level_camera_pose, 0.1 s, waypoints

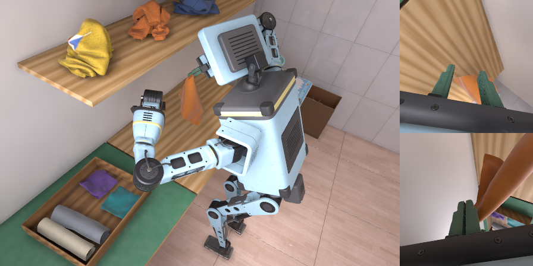R 32 756 1191, -75 66 5, 60 72 -36, 2. L -117 832 977, -2 81 59, -13 -59 80, 41. Base. Camera 1149, 7 69 72, 99 -10 0
R508689548425566505560572464002 L471708494498581559487441580041 B500500500

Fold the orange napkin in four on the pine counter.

R508689548425566504560571464000 L471710494507578562477441577041
